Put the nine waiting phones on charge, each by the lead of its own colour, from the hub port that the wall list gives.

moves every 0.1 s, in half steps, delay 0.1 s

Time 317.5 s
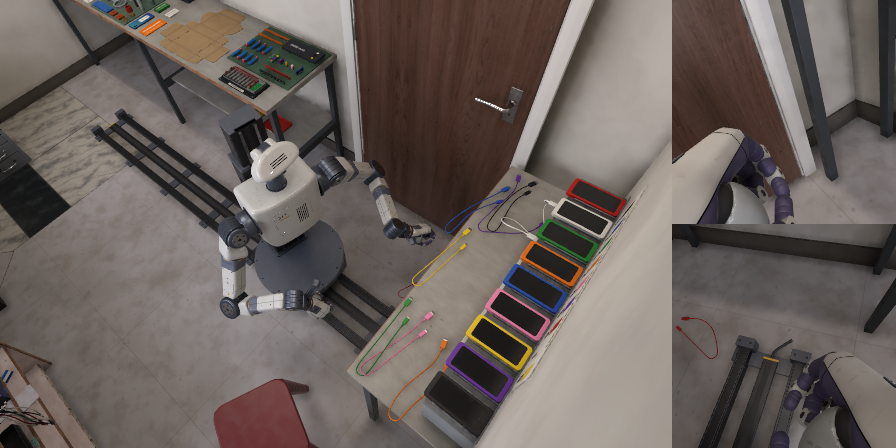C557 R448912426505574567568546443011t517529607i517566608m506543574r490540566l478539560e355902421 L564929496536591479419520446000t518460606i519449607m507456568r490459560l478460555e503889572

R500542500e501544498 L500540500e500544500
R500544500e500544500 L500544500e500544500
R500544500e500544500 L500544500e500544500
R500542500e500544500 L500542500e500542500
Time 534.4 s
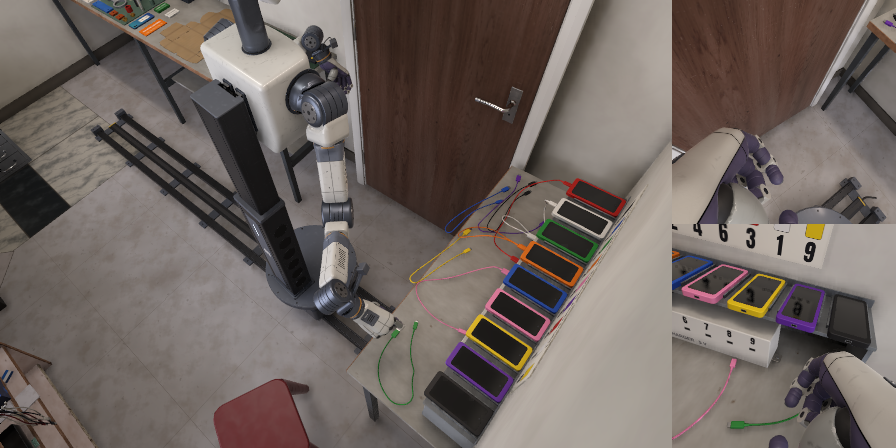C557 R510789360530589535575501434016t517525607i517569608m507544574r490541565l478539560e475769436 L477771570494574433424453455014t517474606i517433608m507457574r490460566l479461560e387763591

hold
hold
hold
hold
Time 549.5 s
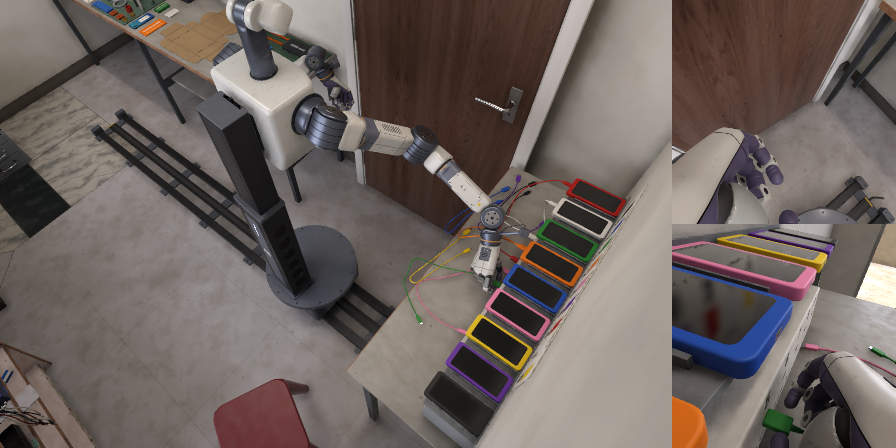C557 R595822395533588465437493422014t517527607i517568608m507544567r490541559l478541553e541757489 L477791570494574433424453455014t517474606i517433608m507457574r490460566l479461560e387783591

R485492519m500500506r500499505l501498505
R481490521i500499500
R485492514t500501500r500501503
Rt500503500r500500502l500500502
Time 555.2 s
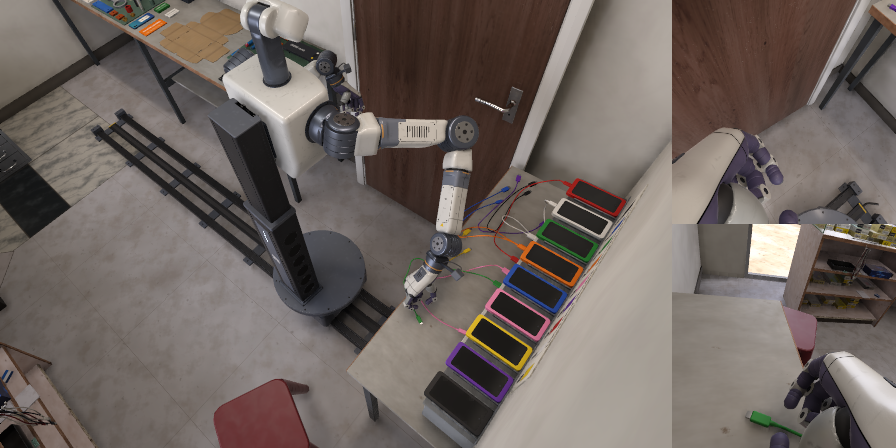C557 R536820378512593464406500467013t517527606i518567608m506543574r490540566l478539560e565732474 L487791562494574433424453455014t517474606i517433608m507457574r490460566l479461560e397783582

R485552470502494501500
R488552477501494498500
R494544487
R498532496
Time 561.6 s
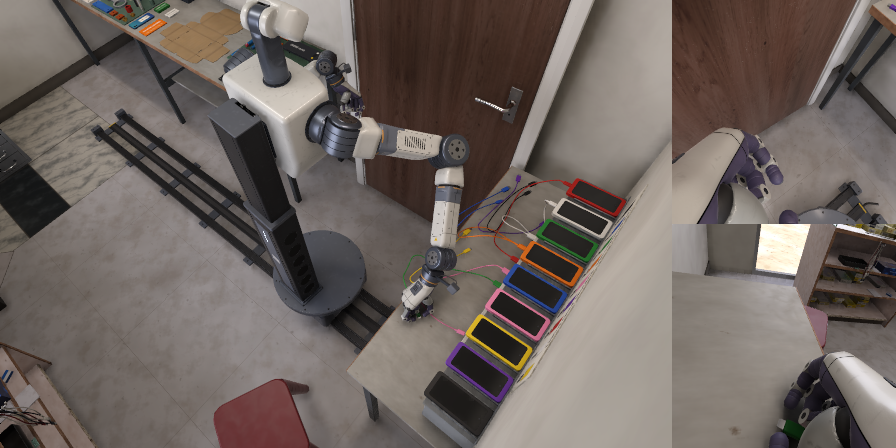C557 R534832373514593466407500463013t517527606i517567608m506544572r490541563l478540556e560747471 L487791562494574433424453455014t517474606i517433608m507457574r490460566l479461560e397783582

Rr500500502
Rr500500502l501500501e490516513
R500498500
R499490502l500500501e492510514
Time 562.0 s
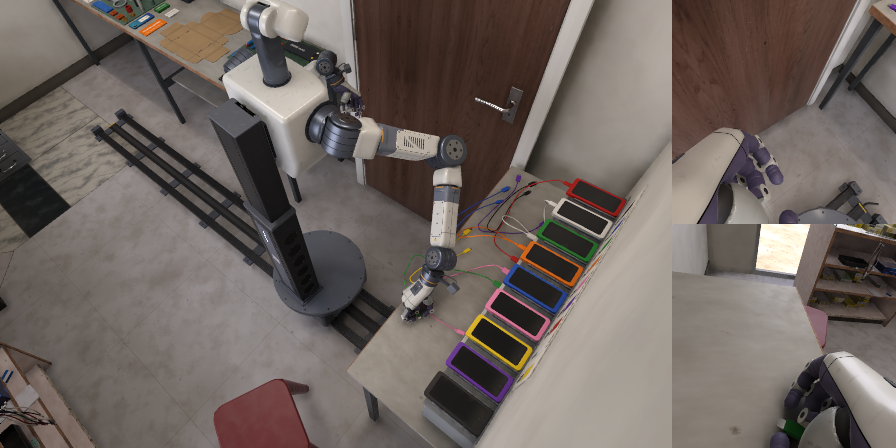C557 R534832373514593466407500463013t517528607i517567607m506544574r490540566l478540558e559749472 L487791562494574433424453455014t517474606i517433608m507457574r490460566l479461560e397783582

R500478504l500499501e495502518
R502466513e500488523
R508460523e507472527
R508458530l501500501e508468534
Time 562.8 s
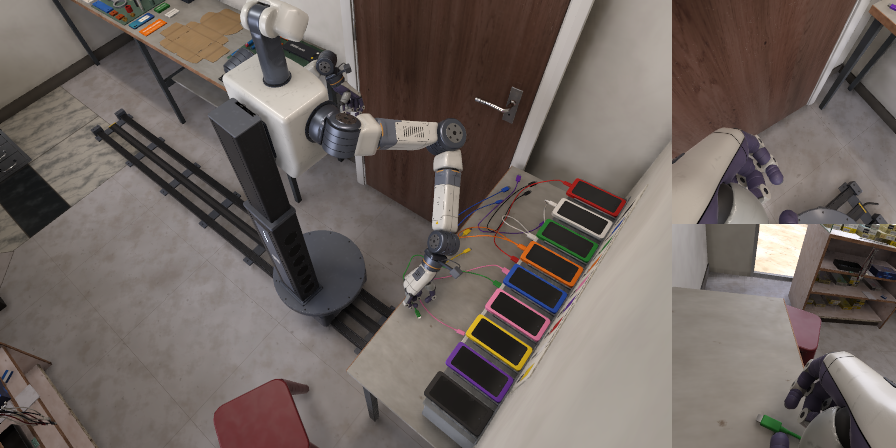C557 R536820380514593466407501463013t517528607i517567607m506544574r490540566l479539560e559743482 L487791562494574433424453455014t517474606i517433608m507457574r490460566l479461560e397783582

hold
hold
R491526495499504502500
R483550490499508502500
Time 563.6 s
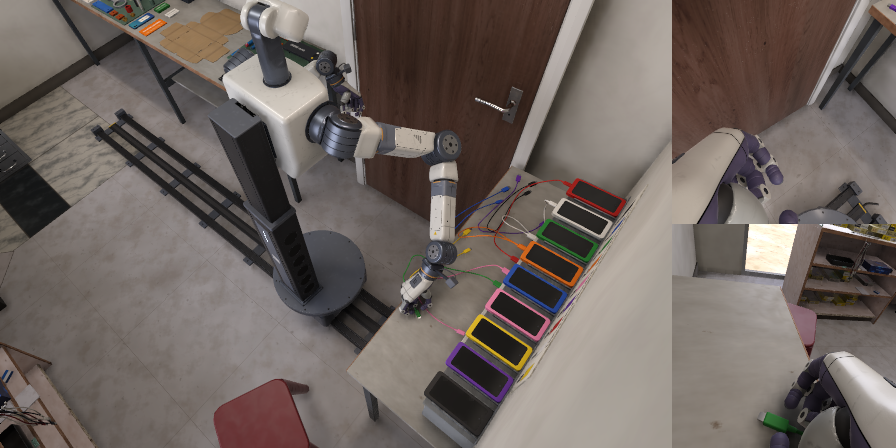C557 R533832378511593464405499468013t517528607i517567607m506544574r490540566l479539560e555752478 L487791562494574433424453455014t517474606i517433608m507457574r490460566l479461560e397783582

R500512500e490514501
hold
hold
hold
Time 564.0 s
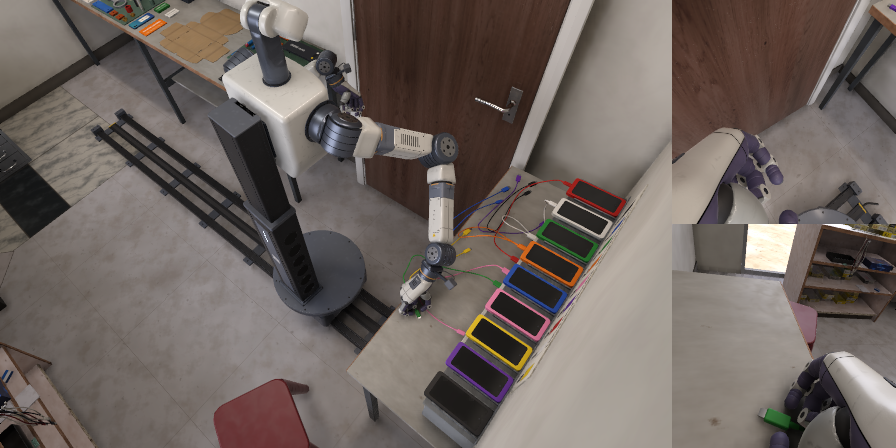C557 R533833378512593464405500468013t518528606i517567607m506544574r490540566l479539560e554754479 L487791562494574433424453455014t517474606i517433608m507457574r490460566l479461560e397783582

Rt500505500i500495500
hold
hold
Ri501495500
hold
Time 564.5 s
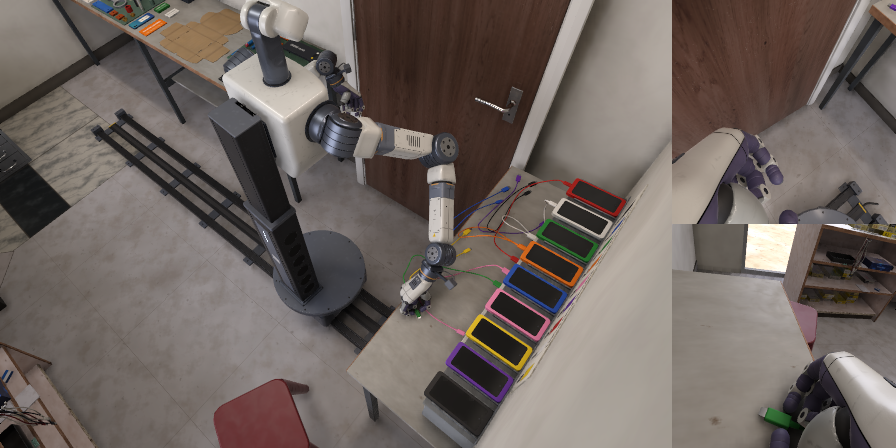C557 R533833378512593464405500468008t518531606i518562607m506544574r490540566l479539560e554754479 L487791562494574433424453455014t517474606i517433608m507457574r490460566l479461560e397783582

Rt499498500i500496500
Ri500496500
Rt499497501i500496501
Ri500496501
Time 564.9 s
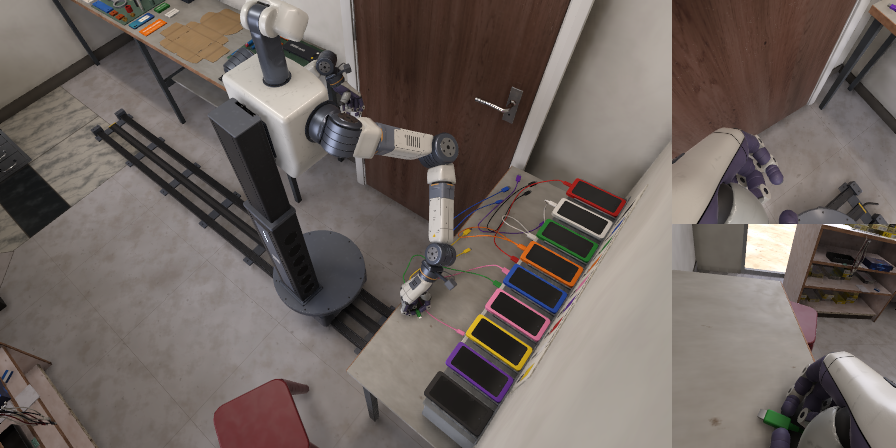C557 R533833378512593464405500468005t518530606i518558607m506544574r490540566l479539560e554754478 L487791562494574433424453455014t517474606i517433608m507457574r490460566l479461560e397783582

Ri501495500
Ri501495499
Rt499500500i500499499
Rt500504499i500497498m500500499r500500499l500500499
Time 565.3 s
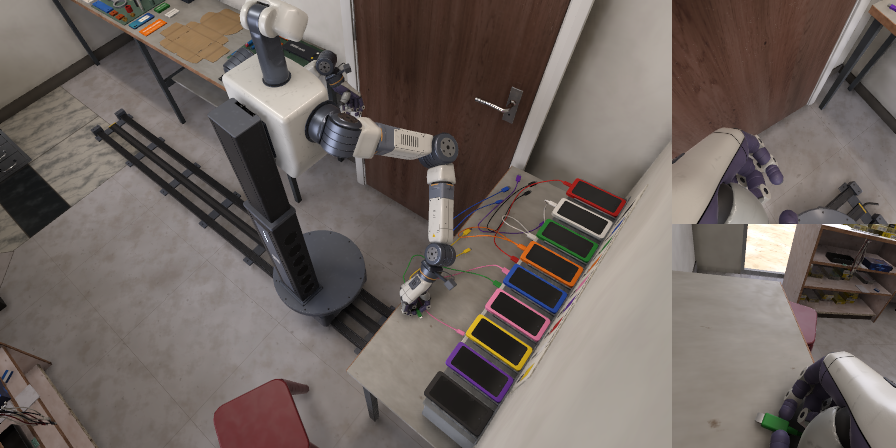C557 R533833378512593464405500468004t518529606i519553608m506544574r490540566l479539560e554754478 L487791562494574433424453455014t517474606i517433608m507457574r490460566l479461560e397783582

Rt500507498i501494497m500500497r500500497l500500497
Rt500508498i501493496
Rt500508497i502491496m500500497r500500497l501500497
R500502500t500508496i502490495m500500497r500500497l501501498
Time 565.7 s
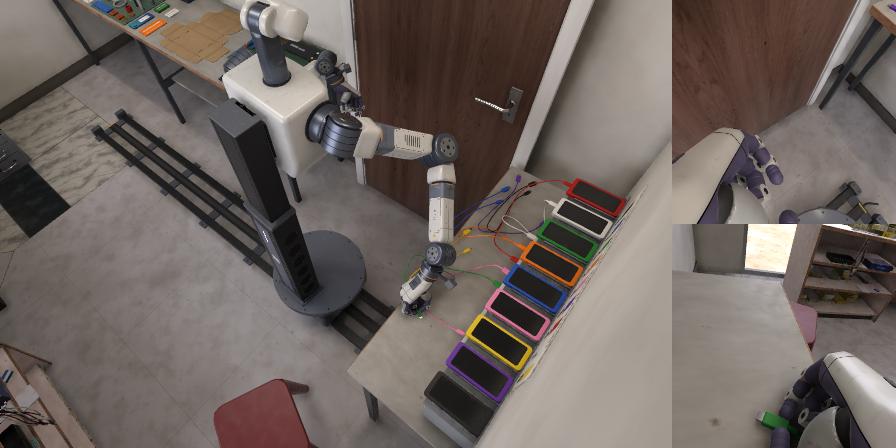C557 R533833378512593464405500468002t518532607i519555609m506544571r490540564l479539557e554754478 L487791562494574433424453455014t517474606i517433608m507457574r490460566l479461560e397783582

R500498500m500500497l501501498e494508506
R500490500i501489494m500500497r500500497l500500498e492510509
R500480500t500506496i501490494m500500497l500500498e493506512
R500470500t500504497i501492495m500500497r500501497l500500498e499494509
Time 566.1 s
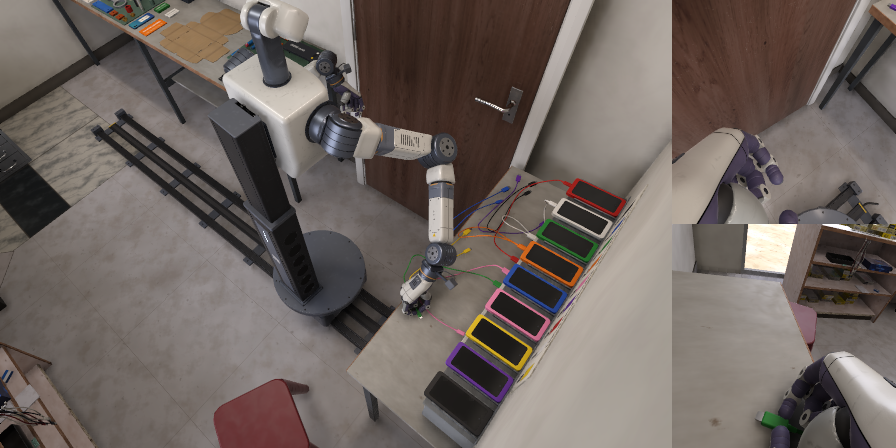C557 R533832378511593464405499468002t518533607i519555610m507544568r490540561l479540555e553755480 L487791562494574433424453455014t517474606i517433608m507457574r490460566l479461560e397783582

R500462500t500503498i502493496m500500497l500501498
R500468500m500501498
R500482500m500501500r500501499
hold
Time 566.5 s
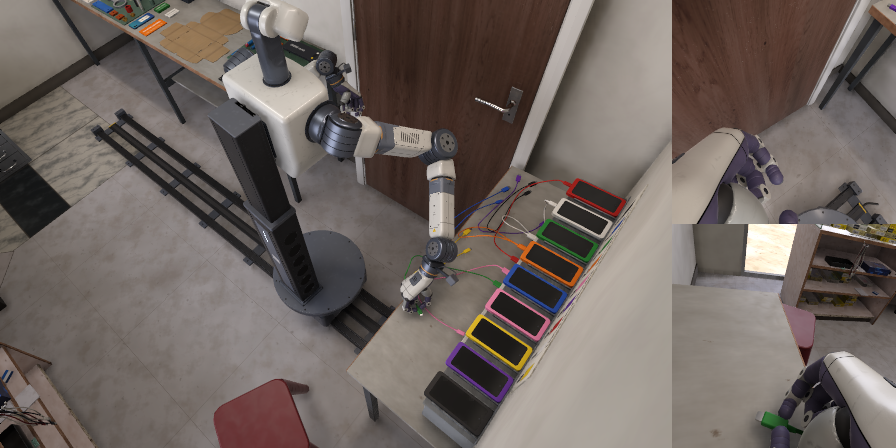C557 R533826378512593464405500468002t518533607i519555610m507544564r490541558l478541552e554752481 L487791562494574433424453455014t517474606i517433608m507457574r490460566l479461560e397783582

hold
R500500500
R503502488500494500500
R508504463500484500500
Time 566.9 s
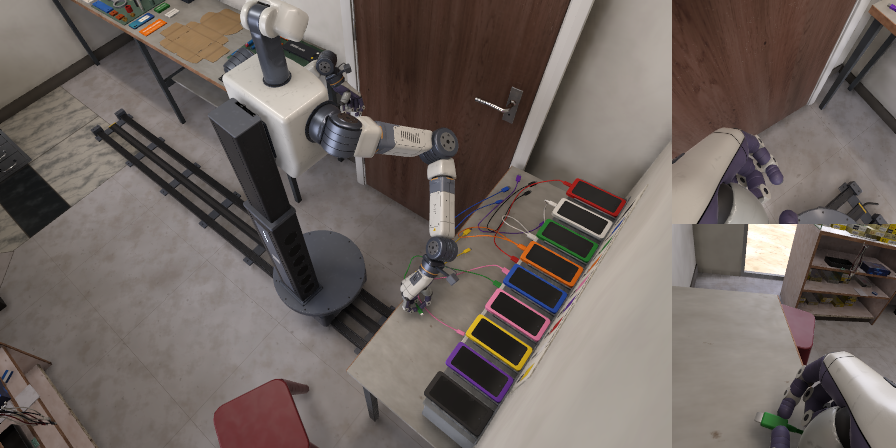C557 R533825378512593464405500468002t518533607i520555610m507545565r490542558l478541552e554752482 L487791562494574433424453455014t517474606i517433608m507457574r490460566l479461560e397783582

R509512445500476500500
R510522443500474500500
R508530458500480500500l500500501
R505532480t500504497i500492495
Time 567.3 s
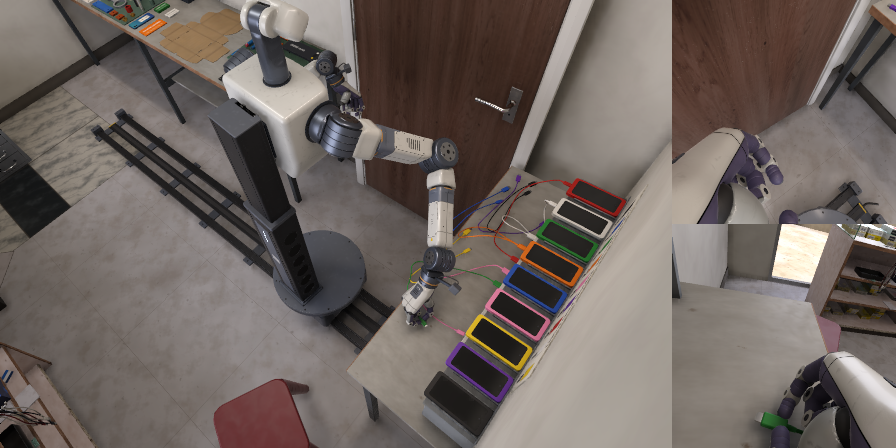C557 R535828368517593467412499453002t518533607i520555610m507545565r490542558l478541552e554756475 L487791562494574433424453455014t517474606i517433608m507457574r490460566l479461560e397783582

R500524496i500493496m500500499r499501499l500501500e485524498
R499510502t500503498
R499502502r500501500l501500500
Rm500499501r500500501
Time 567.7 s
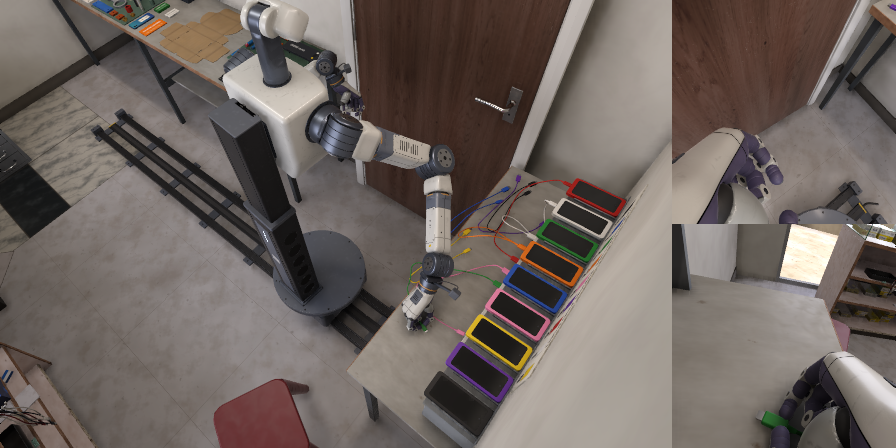C557 R535832366518593467413499451002t518533607i518555610m507545564r490543557l478542552e551760473 L487791562494574433424453455014t517474606i517433608m507457574r490460566l479461560e397783582

hold
Rt500502499i501496498
Rt499500500i500499500m500501499r500500499l500501500
Rt500498500i500502500
Rt500495501i499504500
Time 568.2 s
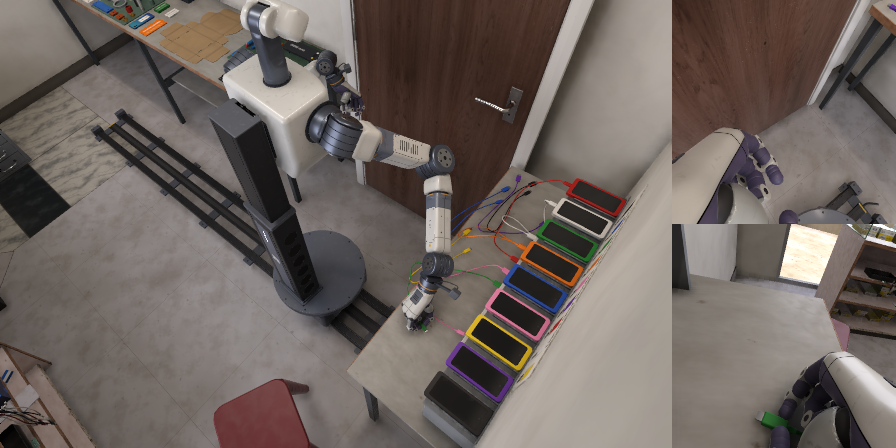C557 R535833366518593467413500451003t518532608i518555610m507545564r490543558l478542552e551760473 L487791562494574433424453455014t517474606i517433608m507457574r490460566l479461560e397783582

Rt500490500i499513498m500499502r500499502l500499501
Rt499492499m500499505r500500503l500498503
Rt499499498i499507498m500499507r500500504l501498505
Rt500503499i500501499m500500506r500500504
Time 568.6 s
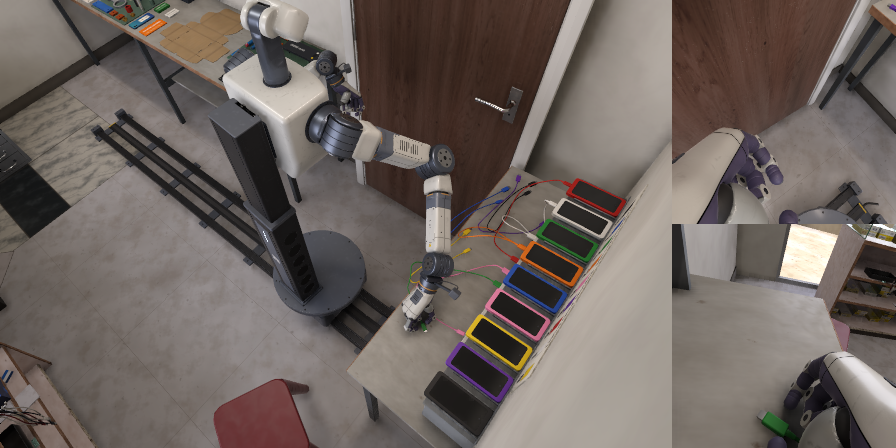C557 R535833366518593467413500451017t518523607i517567608m507544567r490542560l478541554e551760473 L487791562494574433424453455014t517474606i517433608m507457574r490460566l479461560e397783582

Ri500499500m500500505r500500503l501499504
Rt500502500i500499500
Rr500500502
hold
R500494500m500500501r500499501
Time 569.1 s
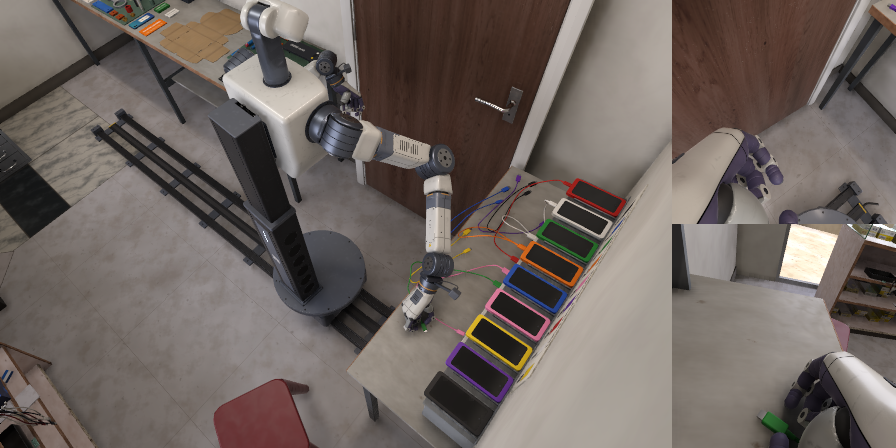C557 R535833366518593467413500451013t517527607i517567608m507544573r490542564l479539559e551760473 L487791562494574433424453455014t517474606i517433608m507457574r490460566l479461560e397783582

R500486500r500499501
R501474505
R506462513r500499501
R509456521
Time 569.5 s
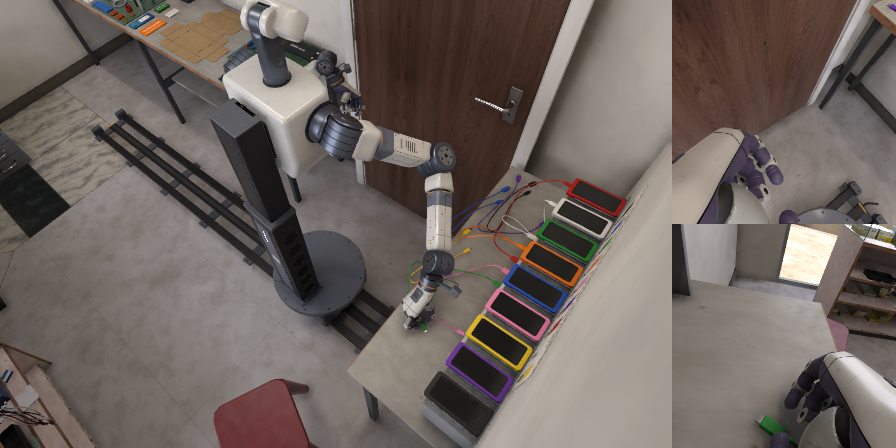C557 R535829367518593467413500451013t517528606i517567608m507544574r490541565l479539559e552759474 L487791562494574433424453455014t517474606i517433608m507457574r490460566l479461560e397783582

R509456524
R507468520
R503484511
hold
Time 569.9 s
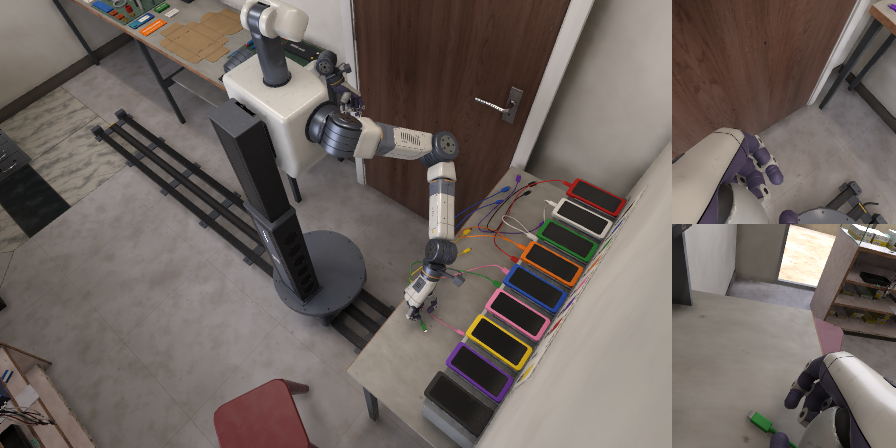C557 R537821372518593467413500451013t517528606i517567608m507544574r490540566l479539559e554754479 L487791562494574433424453455014t517474606i517433608m507457574r490460566l479461560e397783582

hold
hold
R500520488500514500500
R500538479500528500500
R500550477500532500500
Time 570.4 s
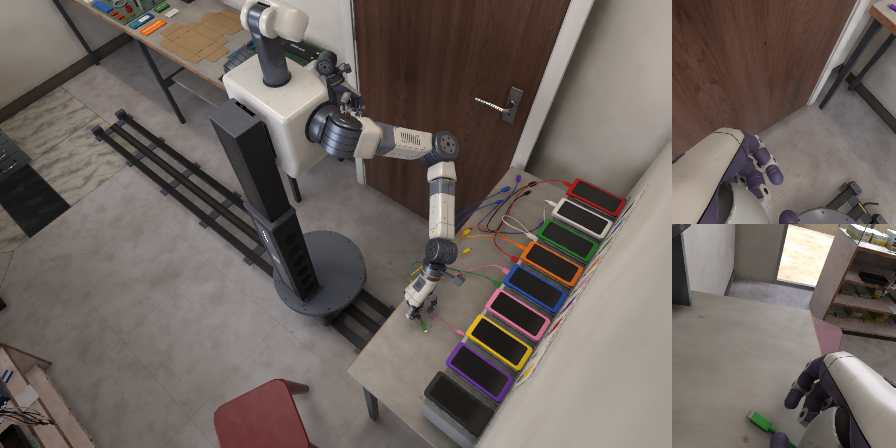C557 R537822371517593467411500454013t517528606i517567608m507544574r490540566l479539559e554754478 L487791562494574433424453455014t517474606i517433608m507457574r490460566l479461560e397783582

R499550481500526500500
R499540490500516500500
R499528497
R499516502
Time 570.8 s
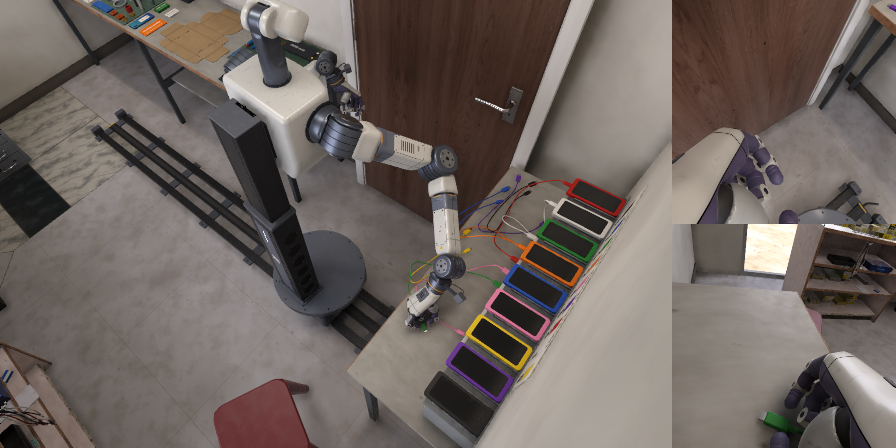C557 R537832367510593464404499471013t517528606i517567608m507544574r490540566l479539559e553759470 L487791562494574433424453455014t517474606i517433608m507457574r490460566l479461560e397783582

hold
hold
hold
Rt500505500i501495500
hold
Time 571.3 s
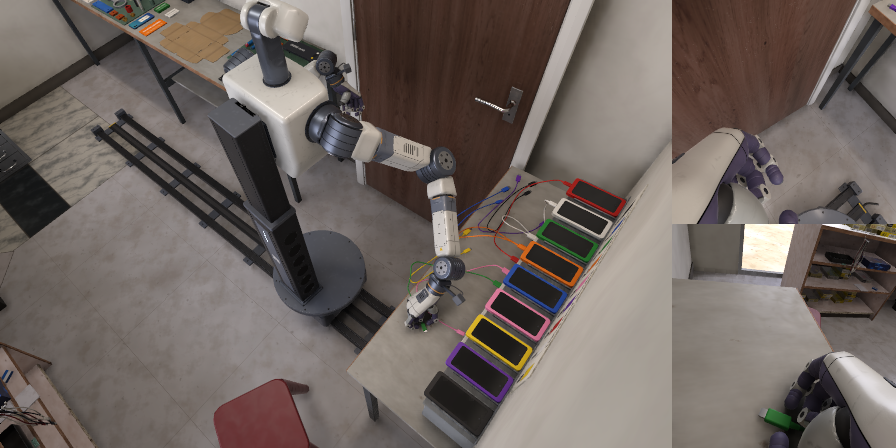C557 R537833367510593464404500472013t518527606i517567608m507544574r490540566l479539559e552760470 L487791562494574433424453455014t517474606i517433608m507457574r490460566l479461560e397783582

hold
Ri500495500
R500504500
Rt499498500i500495500
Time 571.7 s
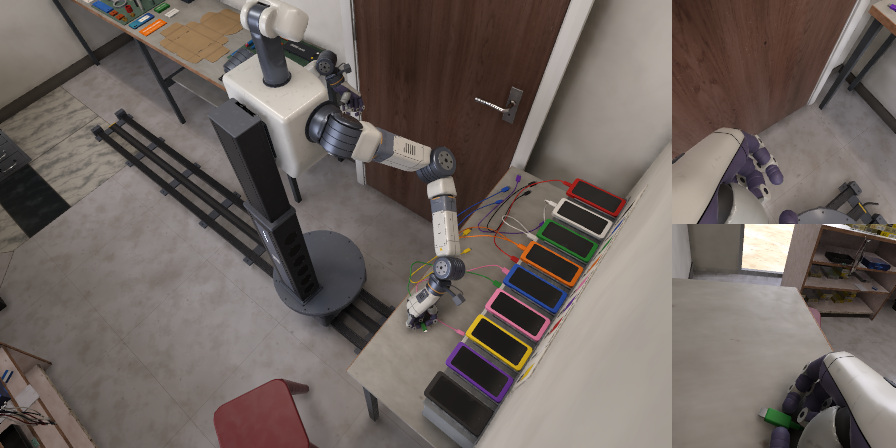C557 R537833367510593464404500472006t518532606i518561607m507544574r490540566l479539559e552760470 L487791562494574433424453455014t517474606i517433608m507457574r490460566l479461560e397783582

Rt499496500i500496500
Ri500496501
Ri500496501
Ri500496500
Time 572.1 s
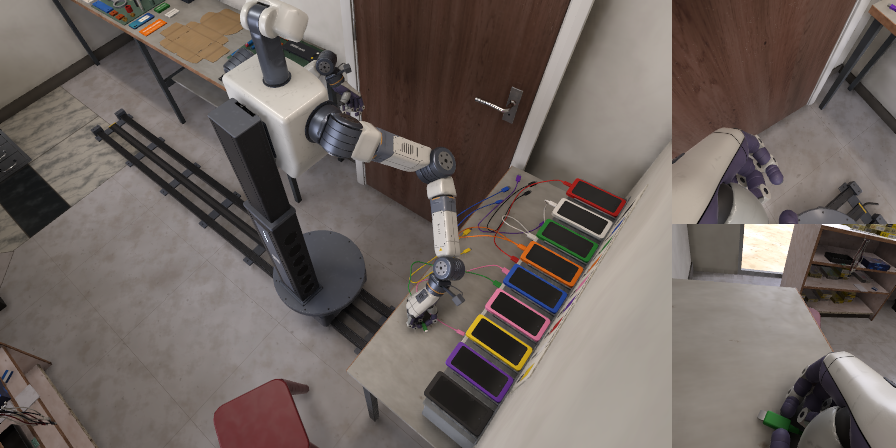C557 R536833367510593464404499472005t518530605i519556607m507544574r490540566l479539559e552760469 L487791562494574433424453455014t517474606i517433608m507457574r490460566l479461560e397783582

Ri500499500
Rt500504499i501497498m500500499r500500499
Rt500507499i501495497m500500497r500500497l500500497
Rt500508498i501494496
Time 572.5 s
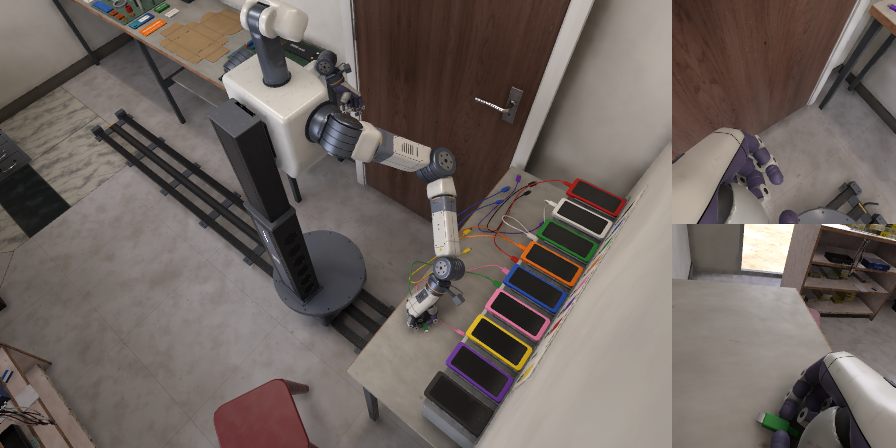C557 R536833367510593464404499472005t518529605i519554607m507544574r490540566l479539559e552760469 L487791562494574433424453455014t517474606i517433608m507457574r490460566l479461560e397783582

R500502500t500505498i501493496m500500497r500500497
R500498500m500500497r500500497l501501498
R500490500m500500497l501501498
R501480498t500502498i502493496m500500497r500500497l501501498e511482502
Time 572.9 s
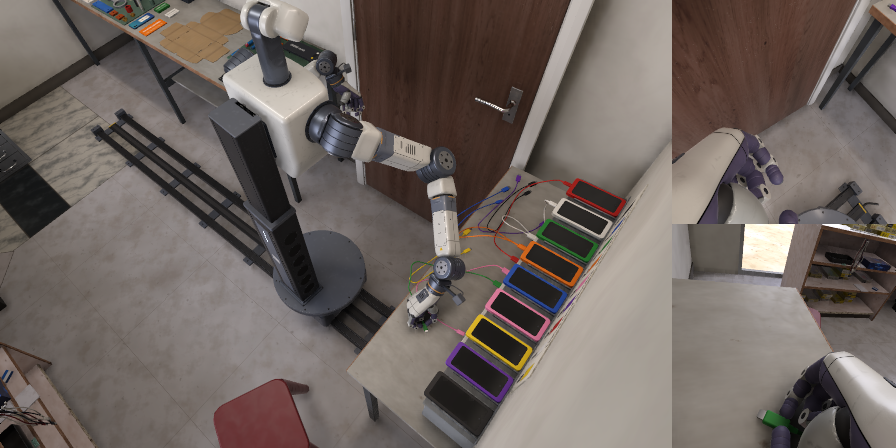C557 R537833367510593464404499472002t518533606i519556608m507544570r490540562l479539556e552760470 L487791562494574433424453455014t517474606i517433608m507457574r490460566l479461560e397783582

R500470500t499499499i501495497m500500497l500500498
R500460500m500500497r500501497l500500498
R500466500m500500497l500501498
R500482500m500501498l500501499
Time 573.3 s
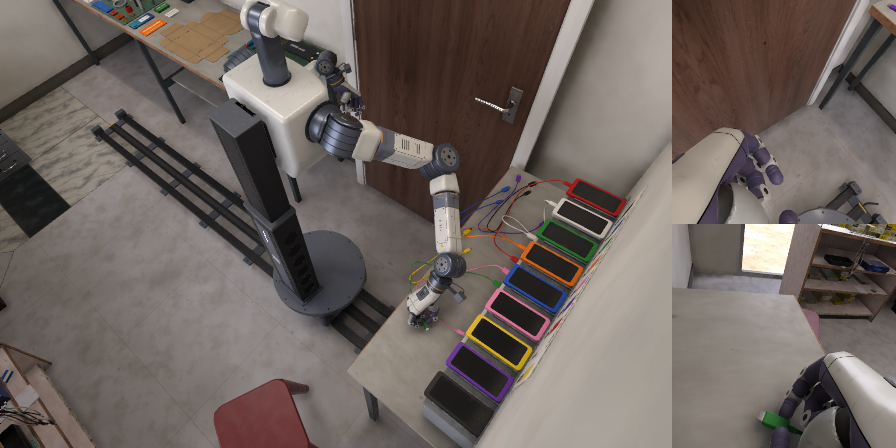C557 R537827367510593464404500472003t518531606i519555608m507544566r490540559l479540553e554756470 L487791562494574433424453455014t517474606i517433608m507457574r490460566l479461560e397783582

Rr499501500
hold
hold
R499460506500498500500
R497420514499496502500
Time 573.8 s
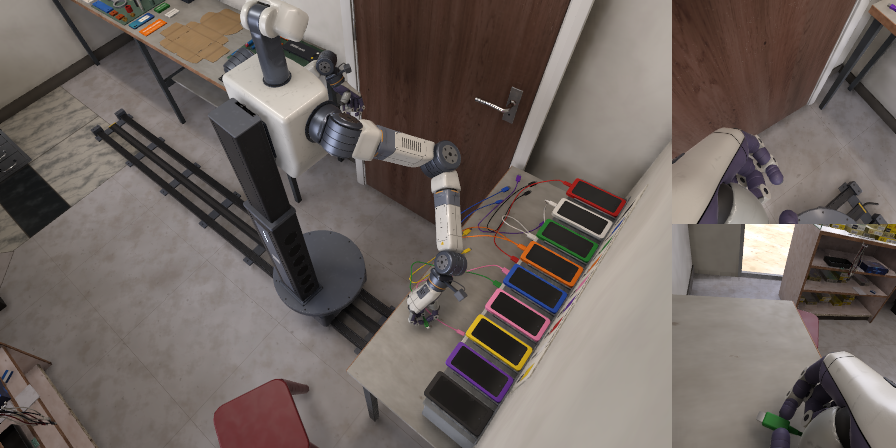C557 R537825367510593464404500472004t518531606i519555608m507545564r490542558l478541552e555755471 L487791562494574433424453455014t517474606i517433608m507457574r490460566l479461560e397783582

R496396519
R497392521499496502500t500502499e522442534
R499392522499496502500i501495497r500501499e520440534
R504394525498494503500t500503498m500500499l500500499e512446539
